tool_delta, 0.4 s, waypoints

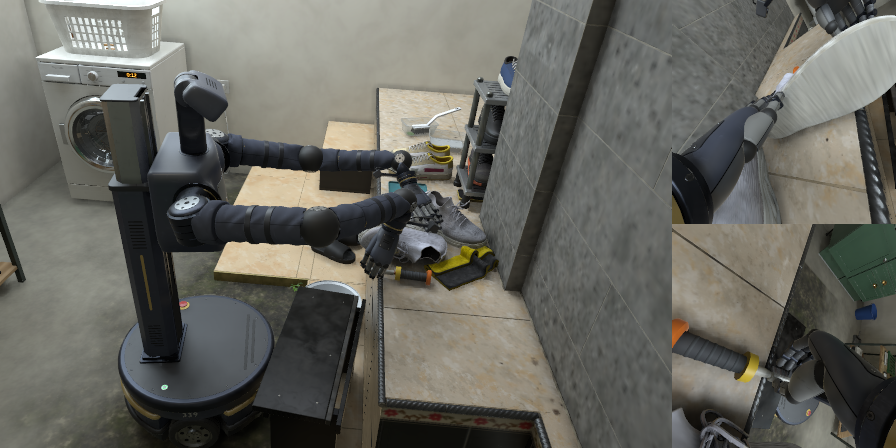R 175 860 1149, -11 92 37, -36 31 -88, 20, tips 14 27 124, 21 61 125, 4 64 124, -13 61 122, -28 62 109. L 303 851 1383, 8 98 -19, -42 20 89, 30, tips 55 -104 74, 27 -144 97, 4 -153 102, -18 -145 97, -40 -123 85. Base. Camera 1564, 3 53 85, 100 -6 0

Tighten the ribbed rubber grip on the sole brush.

R497494477500500500508t501498501i500508500m500504500r500508500l501508500 L500500501499500500499t499500500i501501501m500499500r500500500l500500500 B500500500
